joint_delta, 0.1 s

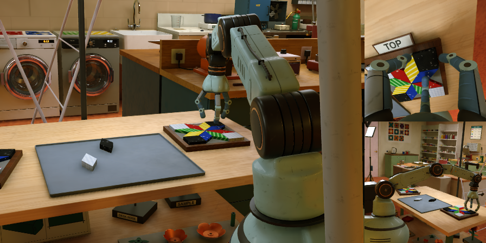R joints 78 62 42 9 74 118, 123 -676 902, 0 1 -100, -95 31 1, 65, tips 0 -41 146, 35 20 147, -35 20 147. Torso joints 244. Base. Camera 82 788 1314, 10 -95 -29, -99 -11 4

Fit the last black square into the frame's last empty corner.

R500458525499516503513t500494500i506503500m494503500 B500500500
